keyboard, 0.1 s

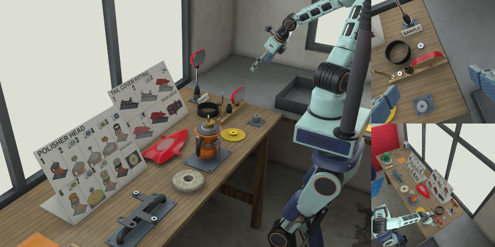R 354 826 1951, -38 87 32, 63 0 78, 124. Base. Camera 1093, -1 51 86, 100 1 0

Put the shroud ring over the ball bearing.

> a3 r6 q1
